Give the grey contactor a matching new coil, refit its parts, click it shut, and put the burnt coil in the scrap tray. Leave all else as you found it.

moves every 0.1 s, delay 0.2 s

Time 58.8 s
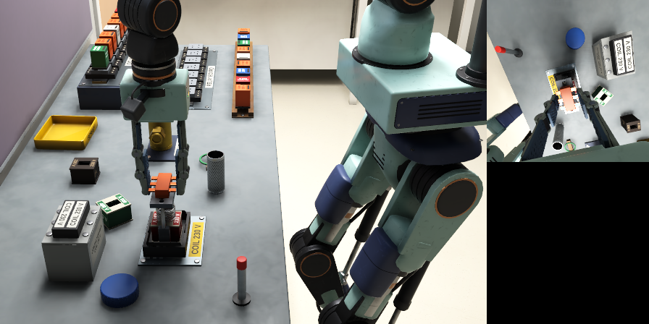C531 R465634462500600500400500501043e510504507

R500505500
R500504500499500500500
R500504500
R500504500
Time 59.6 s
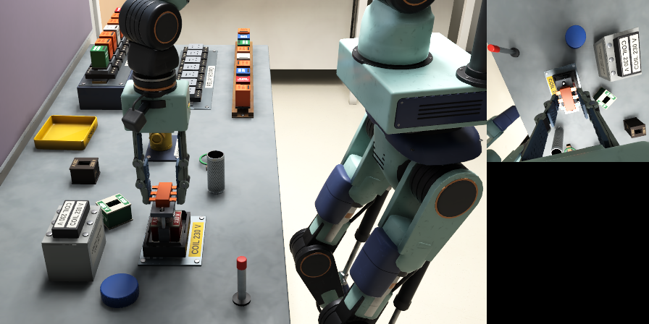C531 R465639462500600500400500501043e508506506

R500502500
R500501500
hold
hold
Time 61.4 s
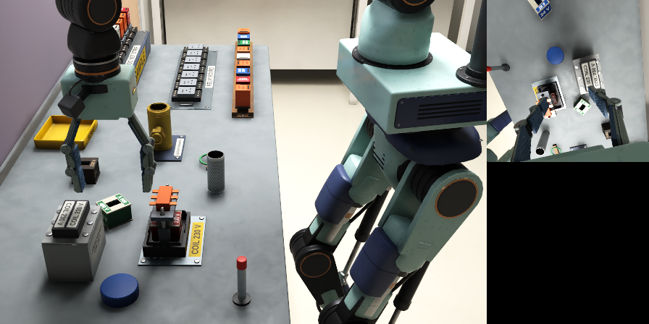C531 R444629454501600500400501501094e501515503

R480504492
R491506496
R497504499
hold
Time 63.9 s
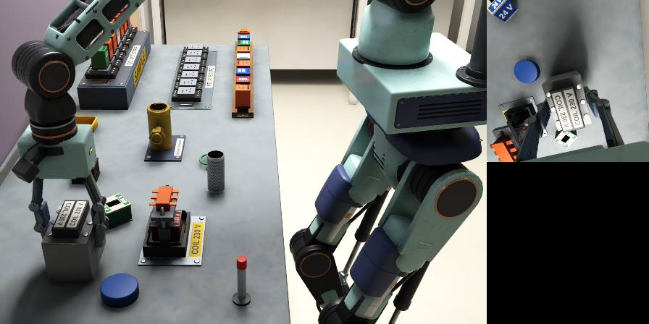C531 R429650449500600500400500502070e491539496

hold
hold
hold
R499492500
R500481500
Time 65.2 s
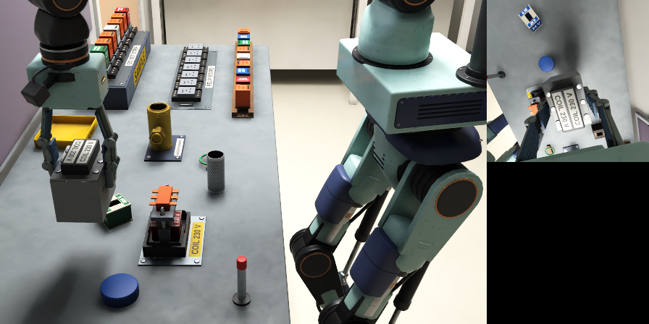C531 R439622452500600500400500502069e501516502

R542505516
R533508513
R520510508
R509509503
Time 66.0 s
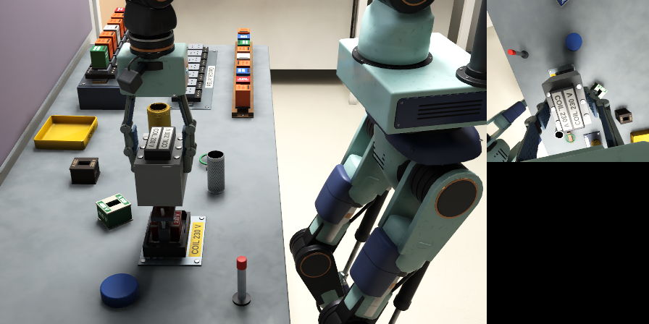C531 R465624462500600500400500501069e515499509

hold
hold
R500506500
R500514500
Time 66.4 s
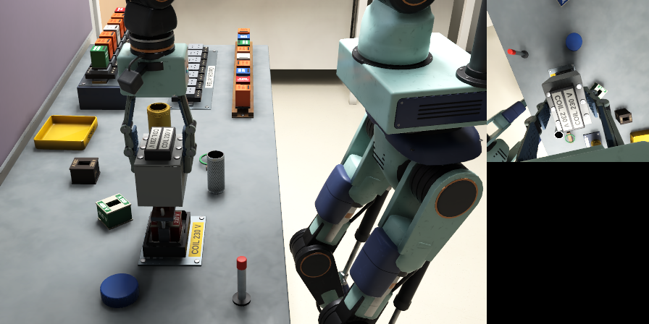C531 R465624462500600500400500501069e515500509

R500524500
R500529500
R500530500
R500525500
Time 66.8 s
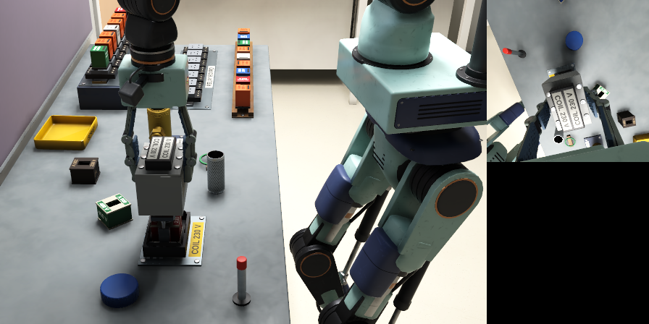C531 R465630462500600500400500501069e512502508

R500518500
R500512500
R500510500
R500510500
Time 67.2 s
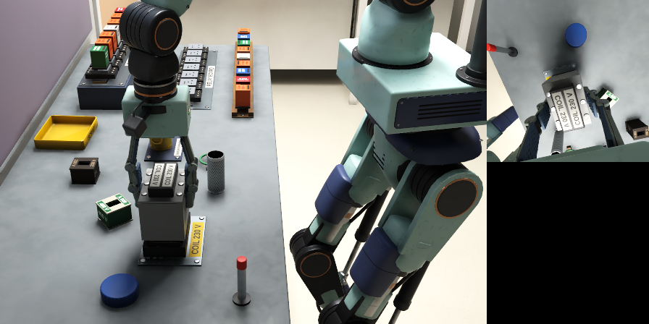C531 R465642462500600500400500501069e507508504

R499509500
R499512500
hold
hold
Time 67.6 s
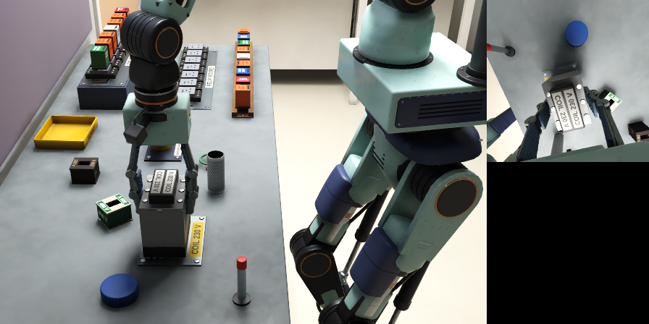C531 R465644462500600500400500501069e506509504

R500508501
R500505500
R500501500
R499498500
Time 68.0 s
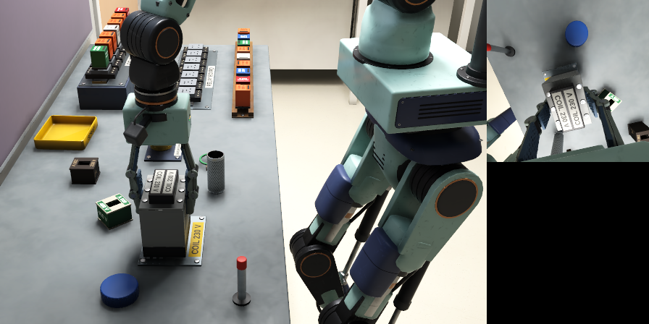C531 R465644462500600500400500501069e506509504

hold
hold
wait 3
R499499500500500500525
hold
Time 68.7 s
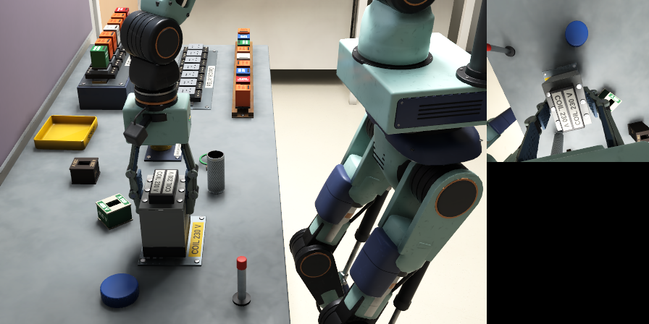C531 R465644462500600500400500501069e506509504

hold
R501499501
R501493501
R501484500
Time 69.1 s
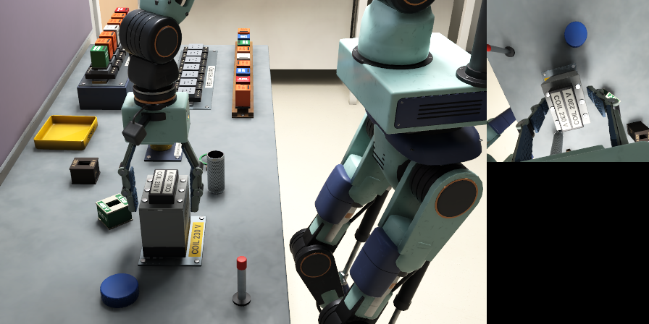C531 R464643462500600500400500501094e506509504

R501471500
R498462502500500500474
R486467515
R472477529
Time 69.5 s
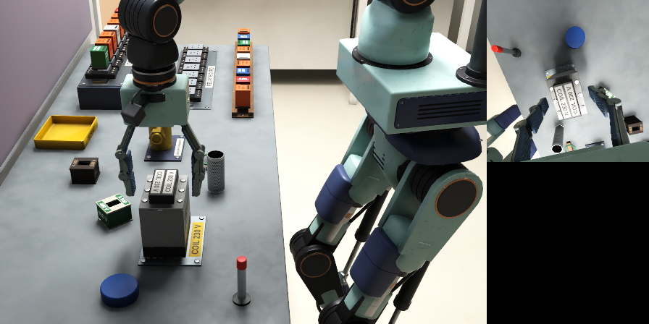C531 R465634462500600500400500501094e510505506

R465488538
R463495540
R463499540
R462501541
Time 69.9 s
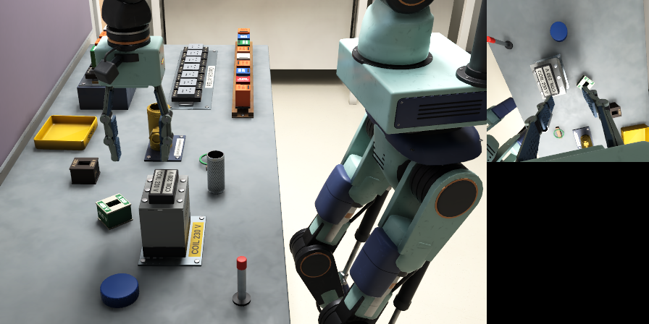C531 R451625478500600500400500501068e509503517

R462501541
R463501541
R464506540
R464513539
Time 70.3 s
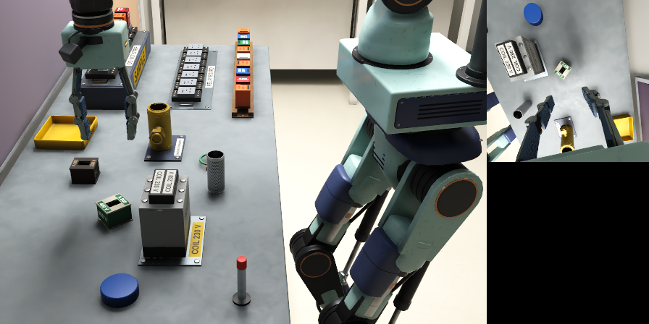C531 R436625494501600500400501501068e504507523

R469525533
R476534525
R486537516
R493533507
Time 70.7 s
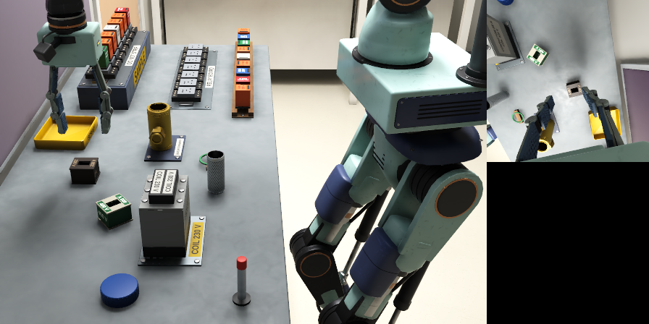C531 R422633510501600500400501501068e495517530

R498523502
R500514500
R500506500
hold
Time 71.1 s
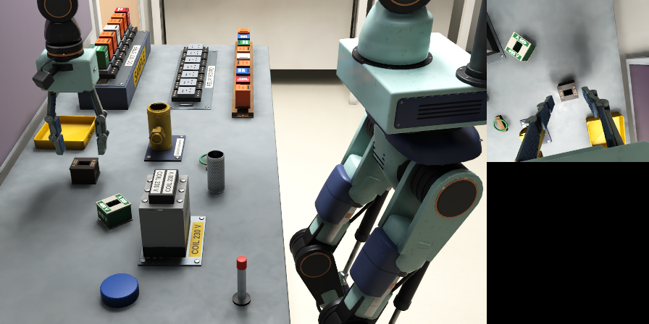C531 R419645513500600500400500501068e489526532

R500500499
hold
hold
hold
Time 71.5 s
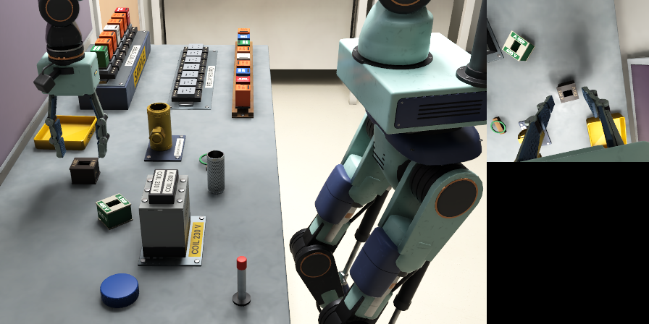C531 R419646513500600500400500501068e489527531

R500505500
R500511500500499500500
R500515500
R500515499
R500512499
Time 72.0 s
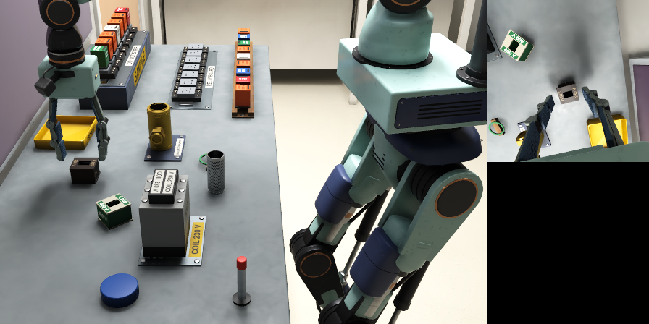C531 R419649513500600500400500501068e488528531

R500508500
hold
hold
R500500500500500500474
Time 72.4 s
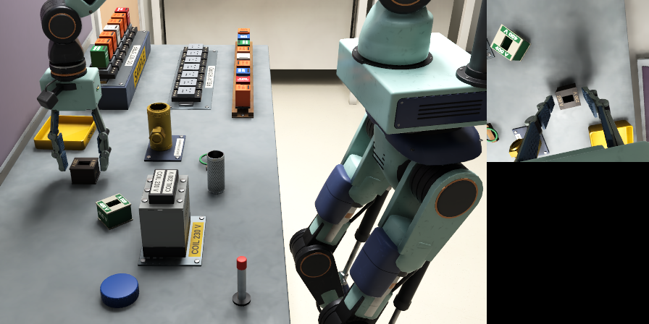C531 R419654512500600500400500500068e487532531

hold
hold
hold
hold
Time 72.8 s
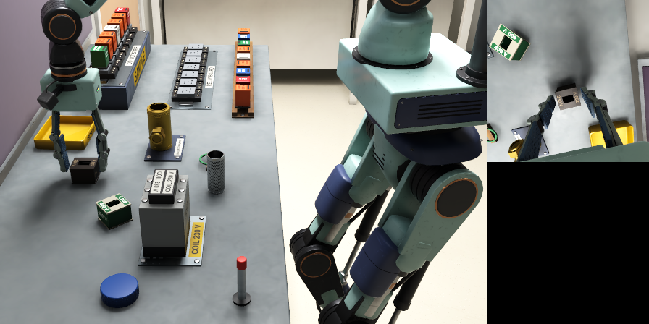C531 R419654513500600500400500500057e487532531

hold
R500500500500500500491
hold
hold
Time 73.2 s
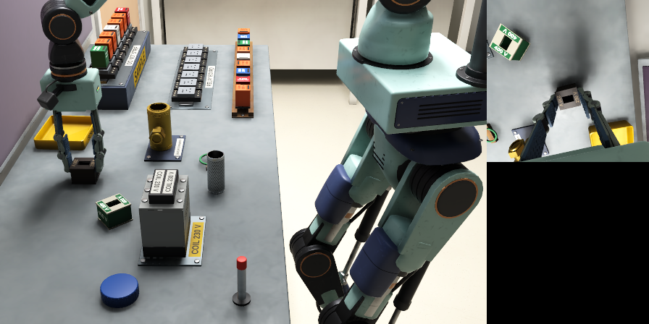C531 R419654513500600500400500500047e487532531

hold
hold
R500492500
R499482501
R496469507
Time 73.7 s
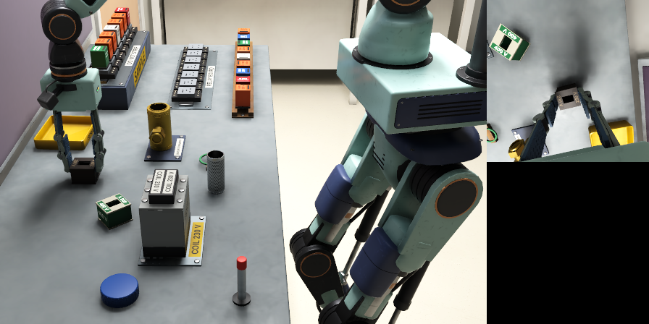C531 R419654513500600500400500500047e487532531

R493461516
R487466530
R481478542
R477490548
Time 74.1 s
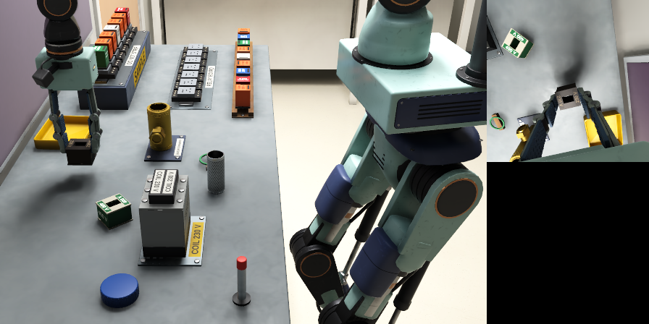C531 R417642516500600500400500500047e490526533

R476497550
R477504549
R478510548
R482520539
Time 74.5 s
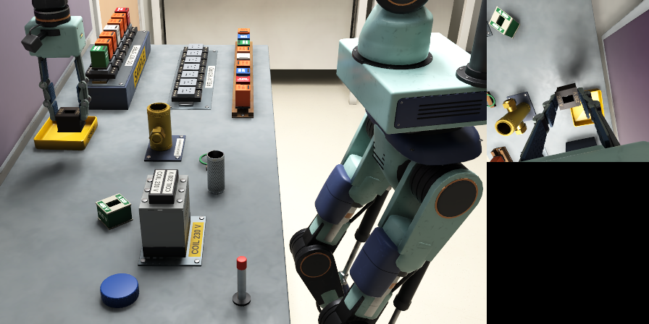C531 R408636536501600500400501500047e488531542

R486527529
R492529514
R497526504
R500519500500500501500
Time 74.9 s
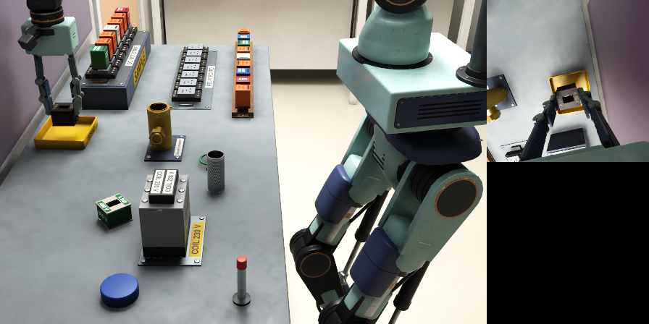C531 R400644554501600500400501501047e483547548

R500511500
R500504500
hold
hold
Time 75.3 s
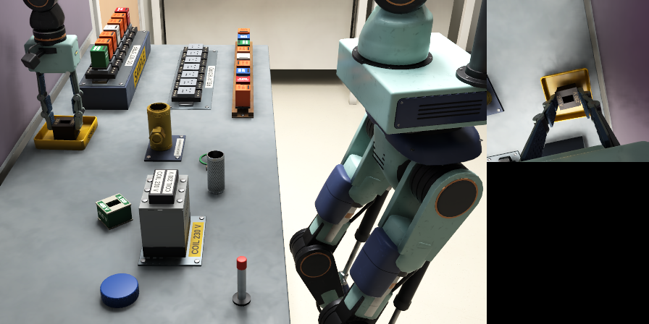C531 R400653555500600500400500501047e482553549

R500501499500500500521
R500500499
hold
R500497500
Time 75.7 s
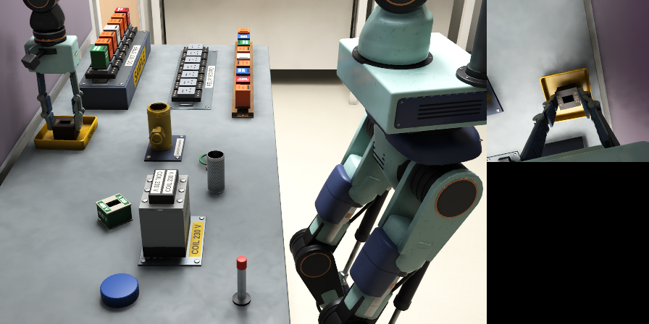C531 R400653555500600500400500501047e482553548

R500491500
R500482500
R500469500
R501457500
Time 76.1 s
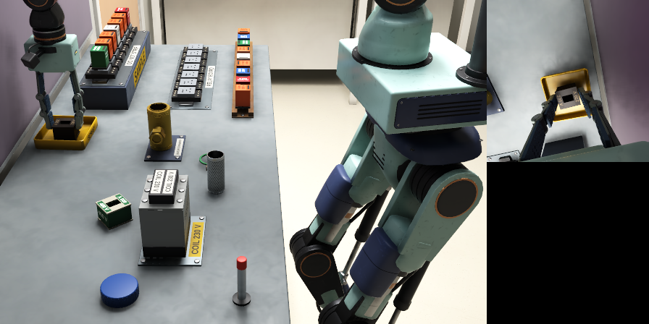C531 R400651555500600500400500501056e482552549

R508452499
R517455498
R523466498
R525477497
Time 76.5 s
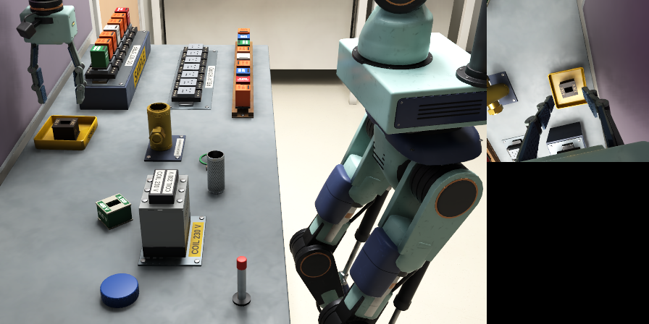C531 R402632554499600500400499501068e488535549

R519489497
R512494498
R506498499
hold
